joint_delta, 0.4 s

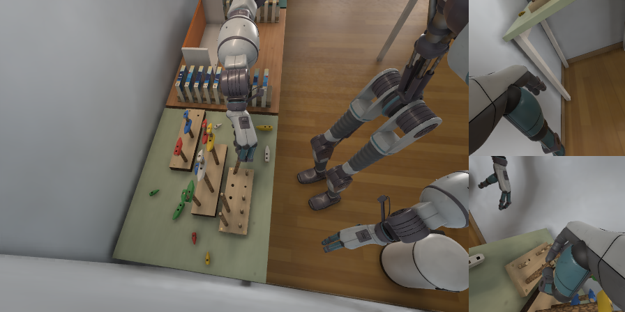R joints 68 45 -80 117 65 -37 -30, 547 31 893, 30 18 -94, -6 98 17, 3, tips 24 39 133, 27 71 135, 8 54 91. L joints -32 13 18 121 30 -41 -13, 249 382 652, 0 0 -100, -100 0 0, 119, tips 21 14 152, 30 -130 154, 6 -130 154. Torso joints 531. Base. Camera 618 406 1627, -6 -46 -89, -96 27 -8

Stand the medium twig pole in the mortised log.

R524523514529539472503497t501507498i501494498m501499494 L500500500501499500500500t500500500i500500500m500500500 B500500500
